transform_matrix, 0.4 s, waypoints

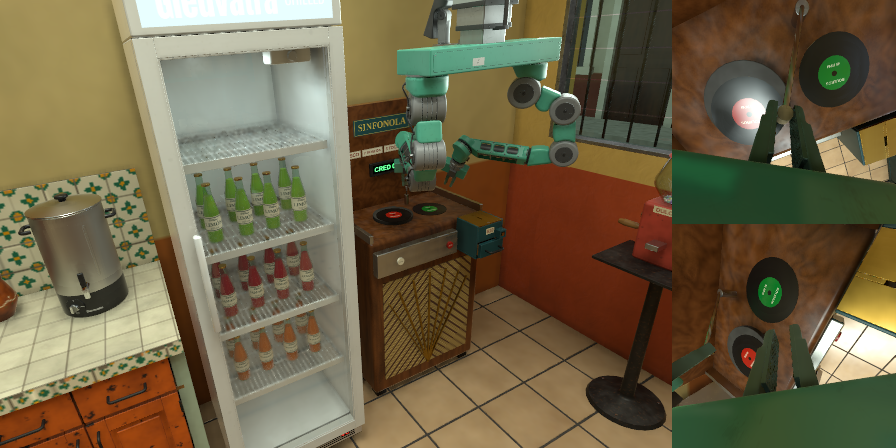R 285 -124 1092, 49 -9 -87, -75 -55 -37, 16. L 441 3 1074, 18 -14 -97, -59 -80 0, 17. Base. Camera -1192 1178 1760, 83 -39 -40, -45 -89 -7
right matrix: 0.445 -0.748 0.493 0.285 -0.830 -0.551 -0.088 -0.124 0.337 -0.370 -0.866 1.092; gripper: 0.016
left matrix: 0.783 -0.594 0.183 0.441 -0.578 -0.804 -0.137 0.003 0.229 0.001 -0.974 1.074; gripper: 0.017
base: 0.000 0.000 0.000

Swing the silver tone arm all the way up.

right matrix: 0.605 -0.546 0.579 0.275 -0.621 -0.779 -0.085 -0.111 0.498 -0.308 -0.811 1.078
left matrix: 0.776 -0.592 0.218 0.479 -0.570 -0.806 -0.160 -0.024 0.270 0.000 -0.963 1.119; gripper: 0.012
